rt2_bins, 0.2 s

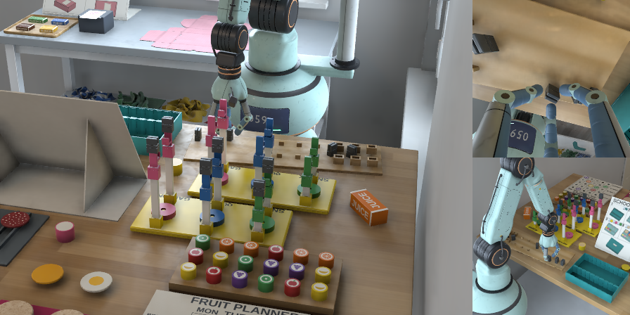R 296 -55 42, 0 0 -100, -20 -98 0, 32, tips 0 -24 146, 21 12 146, -21 12 147. Base. Camera 1990 338 862, -87 -19 -46, -22 98 1

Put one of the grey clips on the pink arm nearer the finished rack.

0 128 128 127 128 128 128 198 128 128 128 128 128 128 128 128 128 128 128 128
